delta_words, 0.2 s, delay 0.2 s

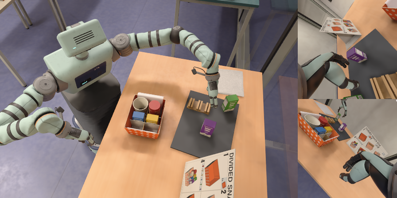R -274 830 366, 0 100 0, 98 0 -18, 14, tips 13 26 104, 17 53 105, 4 53 105. L 288 872 597, 18 98 2, -7 -1 100, 53, tips 13 -7 105, 18 -72 105, 3 -72 105. Base. Camera 1023, -2 82 57, 100 2 0

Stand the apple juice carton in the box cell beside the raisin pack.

R right 0 tipaway 0 close 1t500499500m500500500 L right 92 down 3 away 34 ccw 6 tipright 4 open 1t500500500i500500500m500500500 B500500500
